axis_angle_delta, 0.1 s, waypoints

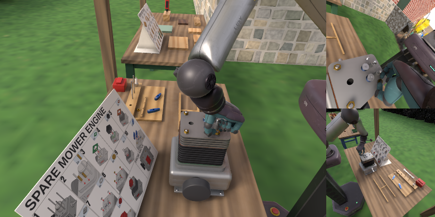R 376 0 217, 0 1 -100, -86 -51 0, 5, tips 17 32 106, 18 61 108, 6 43 67, -9 40 59, -21 39 53. Base. Camera 512 459 628, 3 -81 -59, -100 -6 3

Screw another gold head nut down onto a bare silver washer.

position: 0.0 0.0 0.1; rotation: -0.03 0.00 1.00 21.1; gripper: 0.6; thumb: 0.0 0.0 0.0; index: 0.0 0.1 0.0; middle: 0.0 0.0 0.2; ring: 0.0 0.0 0.0; little: 0.0 0.0 0.2
base: 0.0 -0.1 0.0
